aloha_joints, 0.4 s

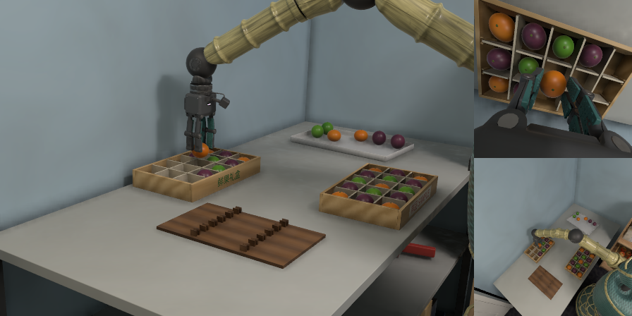R joints 123 -11 2 64 5 -58 12, 943 -68 888, 0 0 -100, 8 100 0, 45. Torso joints 542. Base. Camera 51 1333 1321, 46 -84 -28, -87 -49 3
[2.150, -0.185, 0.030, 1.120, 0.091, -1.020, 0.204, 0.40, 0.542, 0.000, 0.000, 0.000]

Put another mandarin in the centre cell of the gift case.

[2.124, -0.190, 0.029, 1.128, 0.090, -0.986, 0.207, 0.38, 0.542, 0.000, 0.000, 0.000]
